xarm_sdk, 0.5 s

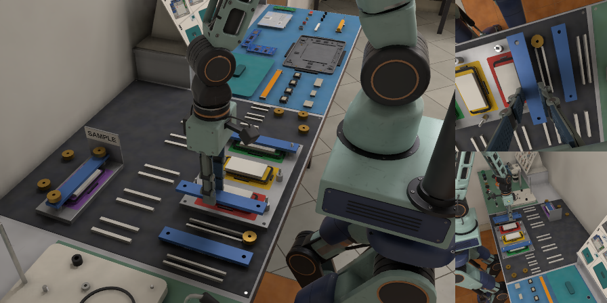R 306 141 858, 0 1 -100, -2 100 1, 29. Base. Camera 22 748 1477, 30 -73 -62, -92 -38 0
arm.set_servo_cartesian([306.2, 141.3, 858.1, 179.6, 0.1, -178.7])
arm.set_gripper_position(179)
base.move(0.0, 0.0, 0.0)

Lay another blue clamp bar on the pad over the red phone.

arm.set_servo_cartesian([306.8, 97.3, 860.9, 180.0, 0.3, -178.7])
arm.set_gripper_position(120)
base.move(0.2, 0.0, 0.0)
